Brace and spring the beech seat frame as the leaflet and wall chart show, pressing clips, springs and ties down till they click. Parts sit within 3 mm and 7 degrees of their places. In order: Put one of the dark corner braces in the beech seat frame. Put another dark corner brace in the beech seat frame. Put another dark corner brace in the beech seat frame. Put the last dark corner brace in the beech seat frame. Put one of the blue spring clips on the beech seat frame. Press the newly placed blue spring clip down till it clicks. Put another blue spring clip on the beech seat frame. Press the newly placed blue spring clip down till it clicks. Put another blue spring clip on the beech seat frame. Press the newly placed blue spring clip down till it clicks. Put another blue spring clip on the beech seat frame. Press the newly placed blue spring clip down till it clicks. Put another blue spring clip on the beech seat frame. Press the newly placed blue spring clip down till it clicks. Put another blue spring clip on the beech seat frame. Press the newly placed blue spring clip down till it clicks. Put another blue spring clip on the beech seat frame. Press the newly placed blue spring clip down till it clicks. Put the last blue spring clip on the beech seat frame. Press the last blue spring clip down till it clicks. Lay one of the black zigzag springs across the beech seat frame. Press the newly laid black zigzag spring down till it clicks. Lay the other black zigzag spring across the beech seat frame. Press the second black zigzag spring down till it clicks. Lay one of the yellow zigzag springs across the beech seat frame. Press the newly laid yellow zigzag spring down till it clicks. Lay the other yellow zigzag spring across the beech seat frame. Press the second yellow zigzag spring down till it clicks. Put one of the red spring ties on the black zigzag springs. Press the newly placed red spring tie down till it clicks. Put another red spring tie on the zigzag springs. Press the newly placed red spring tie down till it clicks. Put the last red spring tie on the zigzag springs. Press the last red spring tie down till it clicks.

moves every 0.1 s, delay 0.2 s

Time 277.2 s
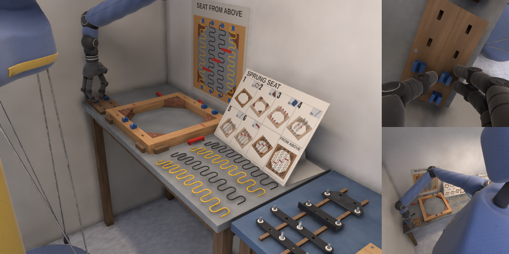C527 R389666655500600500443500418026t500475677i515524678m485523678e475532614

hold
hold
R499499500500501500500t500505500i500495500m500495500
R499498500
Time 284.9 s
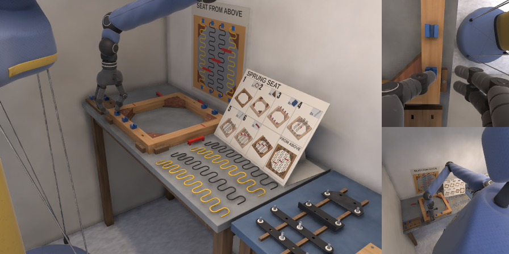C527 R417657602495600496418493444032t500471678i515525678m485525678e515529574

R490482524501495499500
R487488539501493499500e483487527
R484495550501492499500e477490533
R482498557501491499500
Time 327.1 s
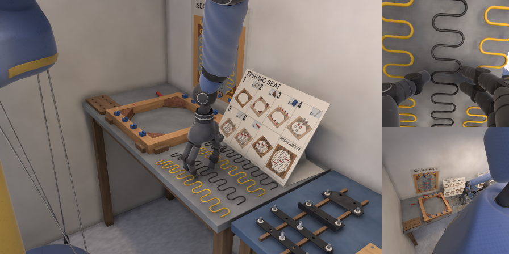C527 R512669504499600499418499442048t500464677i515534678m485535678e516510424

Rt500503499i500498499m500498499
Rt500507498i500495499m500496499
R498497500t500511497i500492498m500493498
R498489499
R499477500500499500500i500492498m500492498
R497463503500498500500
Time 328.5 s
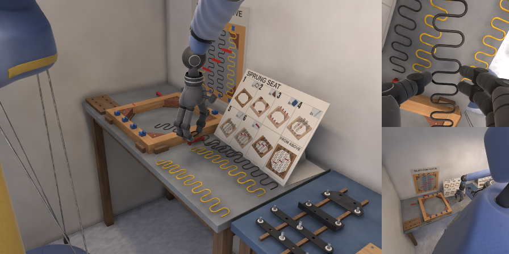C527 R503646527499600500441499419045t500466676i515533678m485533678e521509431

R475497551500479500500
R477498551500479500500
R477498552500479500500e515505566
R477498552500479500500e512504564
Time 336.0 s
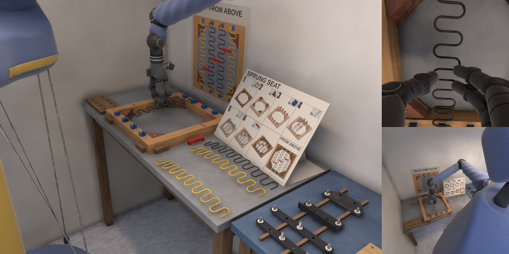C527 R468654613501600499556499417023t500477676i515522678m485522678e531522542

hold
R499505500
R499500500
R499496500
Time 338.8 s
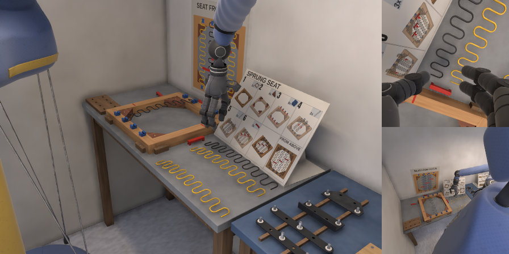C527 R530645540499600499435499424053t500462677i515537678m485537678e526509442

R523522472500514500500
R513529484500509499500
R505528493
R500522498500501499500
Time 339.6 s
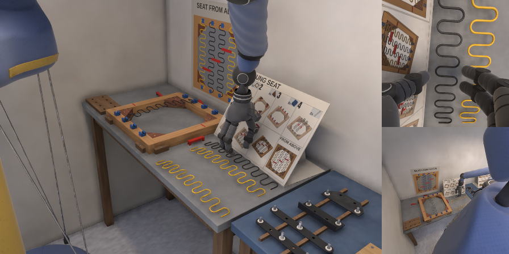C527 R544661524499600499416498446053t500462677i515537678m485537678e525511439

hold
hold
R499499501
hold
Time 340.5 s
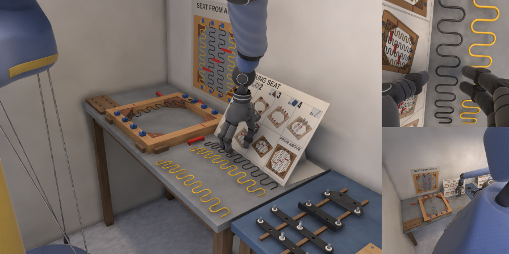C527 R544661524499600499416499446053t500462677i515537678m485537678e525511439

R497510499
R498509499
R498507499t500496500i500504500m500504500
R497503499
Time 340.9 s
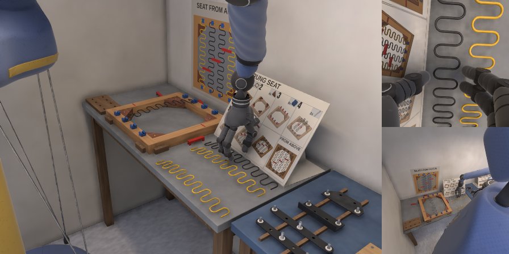C527 R543666524499600499416499446053t500462677i515537678m485537678e525513441

R496501498i500505500
R496500498i500507501
Rt500503500i500503501m500497500
R498502499i500500501m500497500
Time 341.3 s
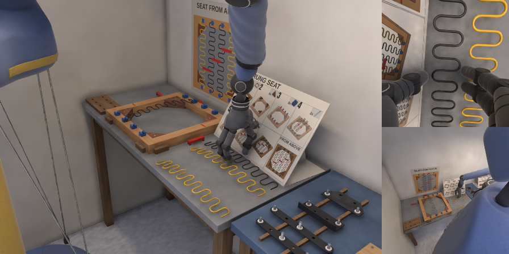C527 R543668523499600499416499446057t500459677i515535677m485540678e526513441

R499504500t500506499i500496500m500495499e503499505
R499504500t500510498i500495500m500492499
R500503501t500500501i500507502m500499500
Rt500497501i500509503m500502501
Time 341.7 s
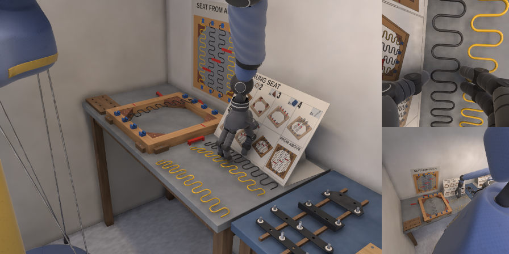C527 R542668523499600499416498446050t500462676i515531676m485537678e526513442

Rt500496501i500509502
Ri500507501
Rm500501500
Rt500504500i500499501m500496500
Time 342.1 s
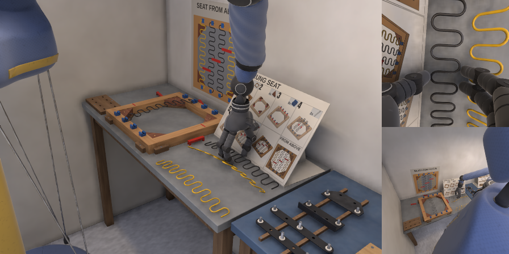C527 R543669524499600499416499446052t500462677i515536678m485536678e526513443

R498500499t500505500i500496500m500494500
R498501498t500506500i500495500
Rt500500499i500495500m500499500
Ri500499500
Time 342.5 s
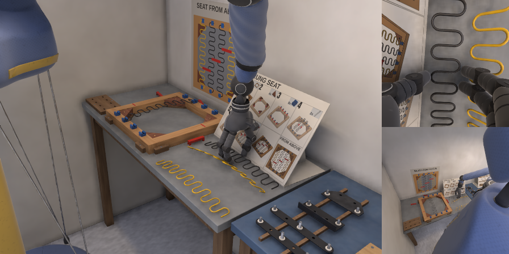C527 R543670524499600499416499446047t500464677i515534678m485533678e526513443

Rt500505499i500498499m500496499
Rt500510498i500496498m500493498
Rt500513498i500493498m500491498
Rt500511498
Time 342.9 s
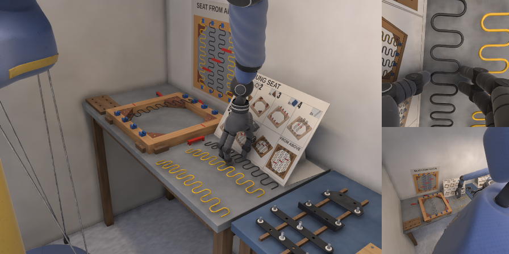C527 R543670523499600499416499446046t500464676i515533678m485533678e526513443

hold
hold
hold
R498488500
R498478500500501500500
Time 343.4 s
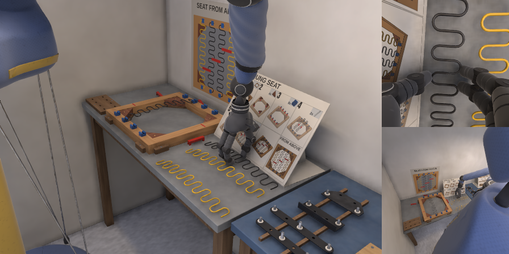C527 R543670523499600499416499446045t500466677i515533678m485532678e526513443

R497465501500502500500
R494457505500503500500
R487456515500509500500
R479463525499515500500
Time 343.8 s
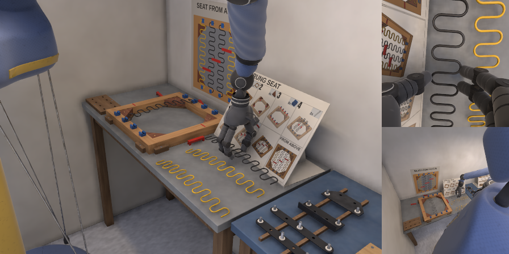C527 R542662523499600500415499447045t500466677i515533678m485532678e524511438

R473477534499519501500
R468488540499522501500
R466495542499524501500e516504537
R466498542500524500500e516502542
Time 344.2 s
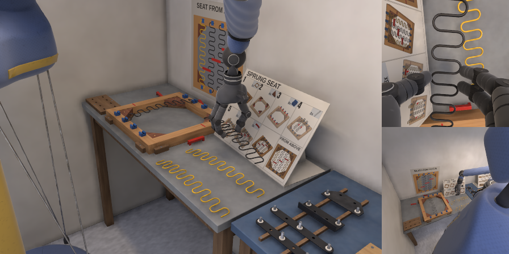C527 R533647536499600500405499469045t500466677i515533678m485532678e527510443

R466498541500524500500e514505543
R466497540500524500500e512507541
R465498540500524501500e511508544
R466499542501524501500e510507544
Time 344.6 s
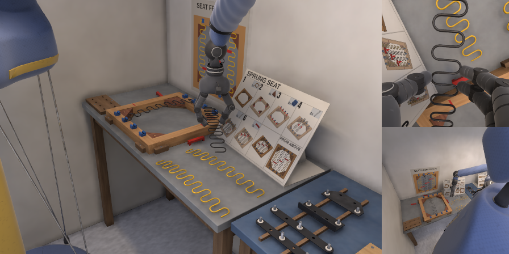C527 R519646554500600500400500505045t500466677i515533678m485532678e533512461

R467499542501524501500e508507546
R467498541500523501500
R465498541500524500500
R466498540500524500500
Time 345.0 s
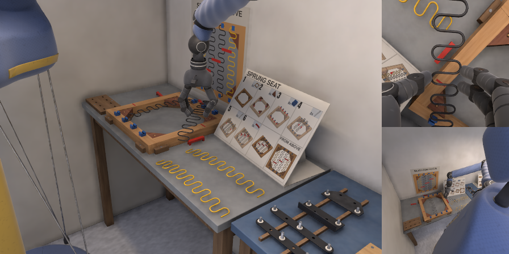C527 R505646572499600500408499540045t500466677i515533678m485532678e537515483

R466497541501524501500e500508549
R467499540500523501500
R472504534500520500500
R477510527500516500500
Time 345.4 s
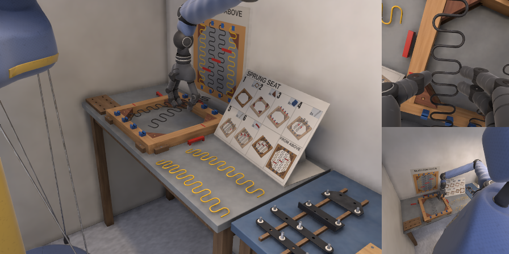C527 R491646590499600501428499570045t500466677i515533678m485532678e538519505

R487515515501509500500
R494516506501504500500
R498510500
hold
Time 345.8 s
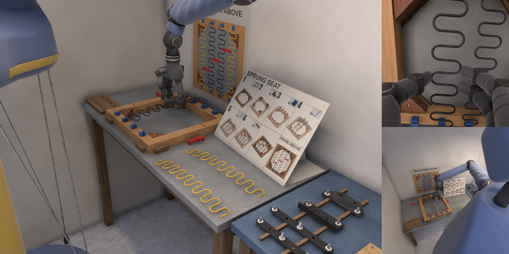C527 R484652600499600501443499582045t500466677i515533678m485532678e536524516

hold
hold
hold
R498501500499499500500
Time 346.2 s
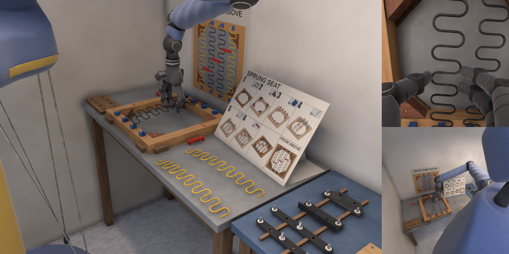C527 R484654600499600501444499583045t500466677i515533678m485532678e536525516

R498503499498499500500
R498504499498499499500
R498504500e499500506
R498504500499500500500
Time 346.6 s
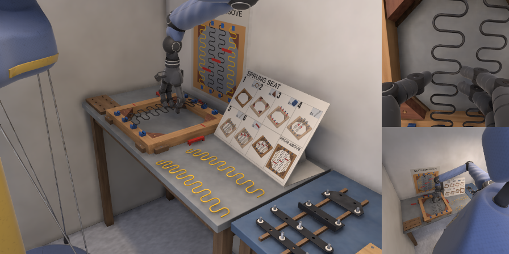C527 R483655600499600499443500582045t500466677i515533678m485532678e536526517

R499503500
R499503499
R499502499
hold
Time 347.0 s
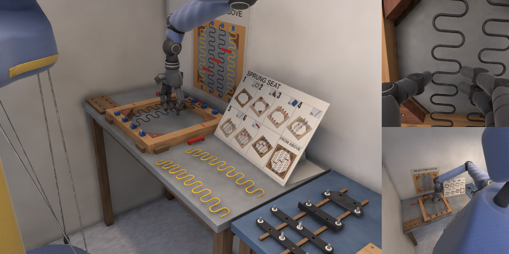C527 R483657600499600498443501582045t500466677i515533678m485532678e536526519

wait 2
Rt500505499i500496499m500495499
Rt500501500i500499500m500499500
Rt500499500i500501500m500501500
Rt500497500i500503500m500503500
Rt500496500i500504500m500504500
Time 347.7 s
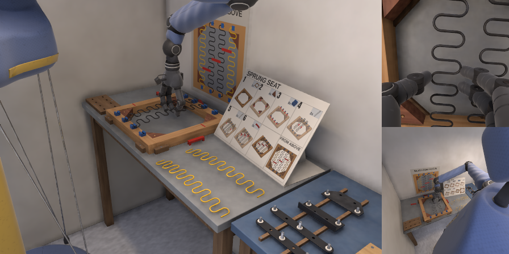C527 R483658600499600498443501582046t500465677i515534678m485533678e535526519

Rt500496500i500504500m500504500
Ri500502500
hold
hold
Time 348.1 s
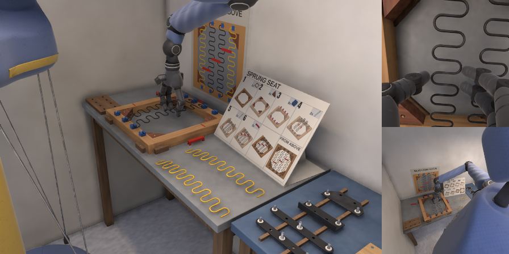C527 R483658600499600498443501582055t500461677i515538678m485537678e535526519

hold
R499493500501500500500
R499488500
R499486499502500500500
R499488500
R499492500
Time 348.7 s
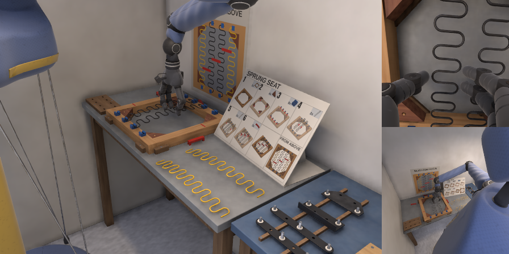C527 R483655600499600499443500582056t500460677i515538678m485538678e536525517

hold
hold
Rt500505500i500496500m500495500
Rt500512500i500488500m500488500
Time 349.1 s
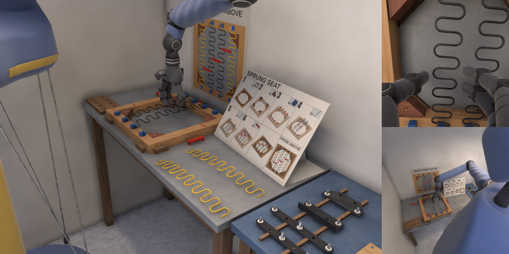C527 R484653600499600500443499582056t500460677i515538678m485538678e536524516

Rt500513500m500488500
Rt500511500i500488500m500489500
Rt500503499i500498500m500497499
Rt500506498i500496499m500495498
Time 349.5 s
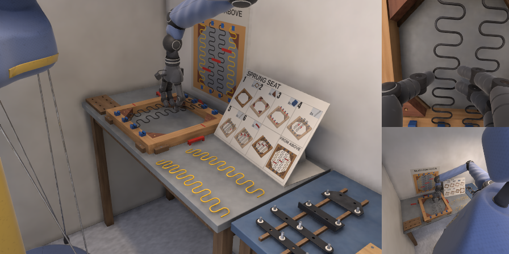C527 R484653600499600500443499582034t500472677i515528678m485527678e536524516

Rt500502500i500499500m500499500
Rt500505499i500497499m500496499
Rt500506498i500495499m500495499
Rt500500501i500500501m500500501
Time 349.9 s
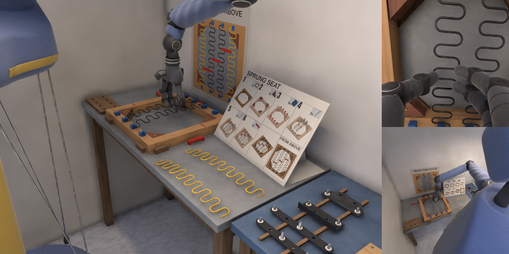C527 R484653600499600500443499582024t500477676i515524678m485523677e536524516

Rt500502500i500498500m500499500
Rt500496502i500501501m500502501
hold
hold
R498501499501500499500
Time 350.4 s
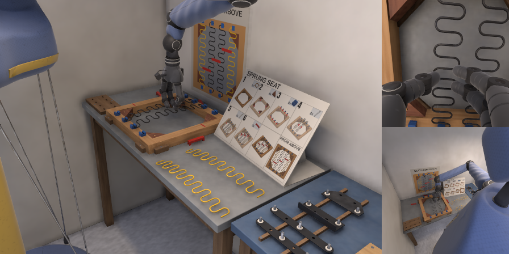C527 R484653600499600500443499582022t500478676i515522678m485521678e536524516

R498503499
R499504499
R499504500
R499505500
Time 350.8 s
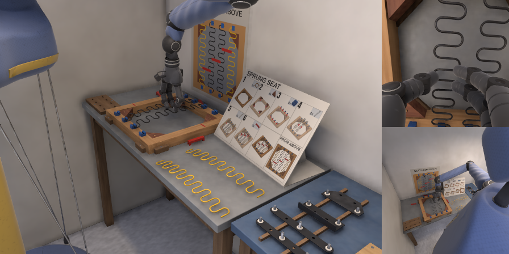C527 R483654600500600501443499582023t500477677i515522678m485522678e536525516

R499507499
hold
R500505499
R500500499i500501502
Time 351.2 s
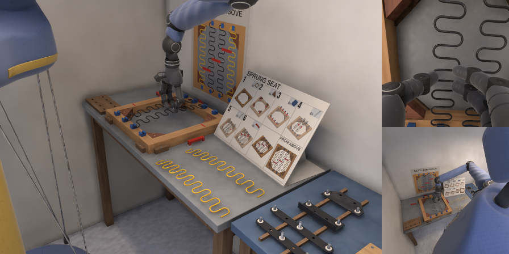C527 R483655600500600502443498582023t500477677i515522677m485522678e536525516

R500496498m500501501
R499495499
hold
hold
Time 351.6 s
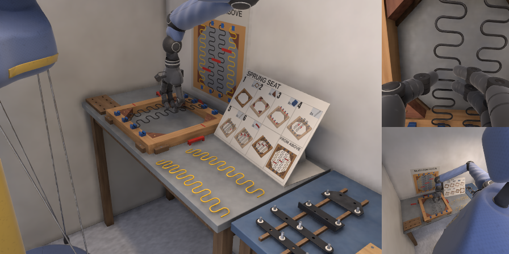C527 R484654600499600501443499582024t500476677i515523679m485522678e536525515

Ri500499499
R499497499t500497500i500503499m500503500
R499489499t500488500i500511500m500511500
R500481497500499500500t500485500i500516500m500515500e502489494
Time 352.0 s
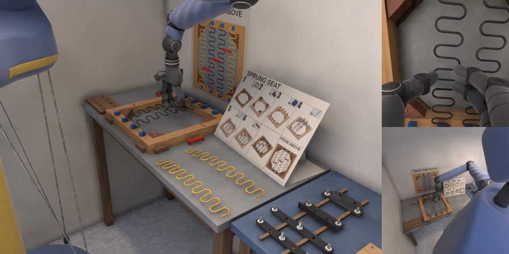C527 R484654600500600501443499582025t500476677i515522678m485523678e536525516

R505478489500495500500e503485485
R510481478500489500500
R517488465500482500500
R523496455499477500500
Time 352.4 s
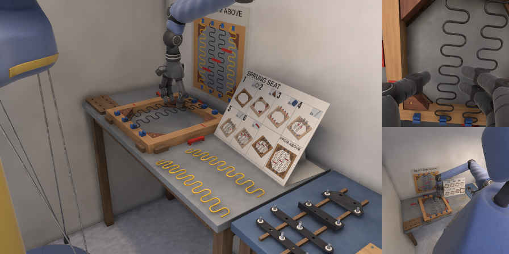C527 R486646595500600502436499577054t500462677i515538678m485537679e538519508

R527499449499474500500
R527499448500473499500e496490439
R527499447500472499500e493490436
R527498448499472500500e490492438
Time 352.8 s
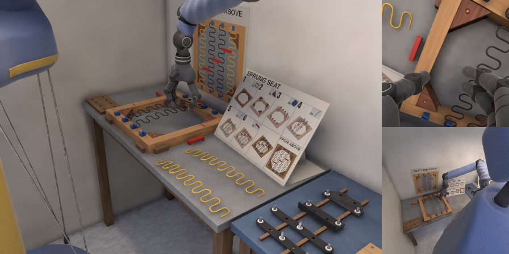C527 R497645574499600501412499548055t500461677i515538678m485538679e537515483

R526499447499473500500e487492439
R527499447500473499500e483493438
R528499447500472499500e481492439
R528499447499472499500
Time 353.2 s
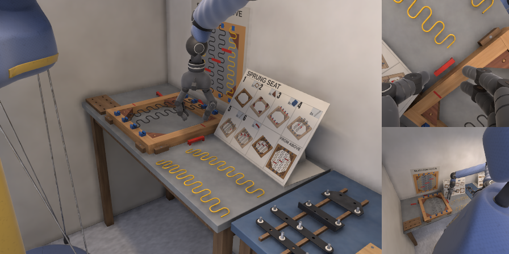C527 R509645551499600500400499508055t500461677i515538678m485538679e532512456

R527499447499473500500
R527500447500473500500
R525505451500475499500
R522513458500478499500
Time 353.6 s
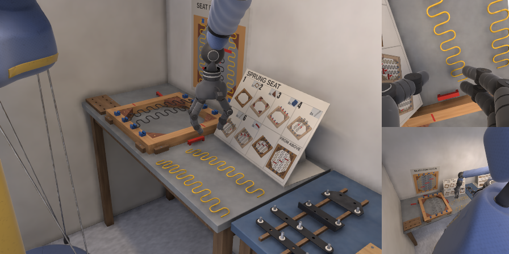C527 R520645530499600500404498472055t500461677i515538678m485538679e525509438

R515523471499484499500
R508529484500491499500
R503527494500496500500
R501520497
